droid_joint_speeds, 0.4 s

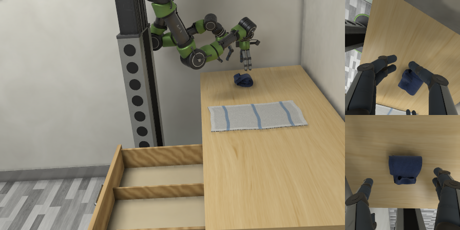R joints -38 18 93 35 -91 122, 443 148 897, 0 0 -100, 24 -97 1, 126, tips 0 -74 145, 12 73 147, -12 73 147. L joints -6 -29 141 -21 -78 -150, 324 237 903, -1 1 -100, 89 45 0, 25, tips 0 22 145, 12 -20 146, -12 -20 146. Torso joints 637. Base. Camera 455 -1902 1597, -19 88 -43, 98 17 -10

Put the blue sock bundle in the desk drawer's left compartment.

[0.05, -0.07, -0.44, 0.05, 0.36, -0.34, 0.06, 0.000, 0.012, 0.000, 0.000, -0.011, 0.001, 0.000, -0.011, 0.001, 0.00, 0.00, 0.00, 0.00, 0.00, 0.00, 0.80, 0.000, 0.000, 0.000, 0.000, 0.000, 0.000, 0.000, 0.000, 0.000, 0.000, 0.000, 0.000, 0.000]
